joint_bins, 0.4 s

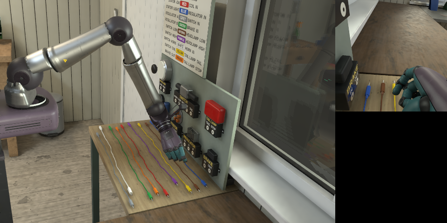R joints 21 63 10 90 88 -52 5, 576 -271 79, 44 -26 -86, -41 -91 7, 20, tips 17 22 107, 17 71 108, 6 44 75, -10 40 66, -21 39 60. Torso joints 756. Base. Camera -78 -1161 742, 49 78 -39, 86 -50 7

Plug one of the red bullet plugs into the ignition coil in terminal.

129 158 130 81 143 119 110 53 128 128 128 128 128 128 128 128 128 128 128 128 128 128 128 128 128 128 128
